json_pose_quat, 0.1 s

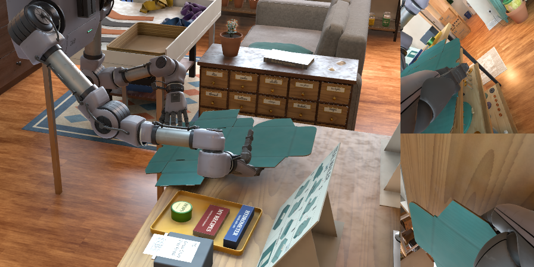R 694 -119 928, 19 95 26, 37 18 -91, 96, tips 15 -12 123, 26 106 124, 5 106 125, -16 106 122, -40 102 103. L 343 163 795, 16 -10 -98, -22 97 -14, 30, tips 56 -104 74, 30 -143 97, 5 -154 101, -20 -145 97, -44 -120 88. Base. Camera 934 -1672 1781, -23 86 -46, 96 27 2
{"right": {"position": [0.694, -0.119, 0.928], "rotation": [0.766, -0.606, -0.040, -0.210], "gripper": 0.096, "thumb": [0.015, -0.012, 0.123], "index": [0.026, 0.106, 0.124], "middle": [0.005, 0.106, 0.125], "ring": [-0.016, 0.106, 0.122], "little": [-0.040, 0.102, 0.103]}, "left": {"position": [0.343, 0.163, 0.795], "rotation": [0.076, -0.117, 0.988, -0.060], "gripper": 0.030, "thumb": [0.056, -0.104, 0.074], "index": [0.030, -0.143, 0.097], "middle": [0.005, -0.154, 0.101], "ring": [-0.020, -0.145, 0.097], "little": [-0.044, -0.120, 0.088]}, "base": [0.000, 0.000, 0.000]}

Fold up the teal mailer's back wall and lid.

{"right": {"position": [0.694, -0.120, 0.928], "rotation": [0.765, -0.607, -0.040, -0.211], "index": [0.026, 0.105, 0.124]}, "left": {"position": [0.343, 0.162, 0.795], "gripper": 0.029, "thumb": [0.057, -0.104, 0.075], "middle": [0.005, -0.153, 0.102], "ring": [-0.020, -0.145, 0.096], "little": [-0.044, -0.122, 0.085]}}
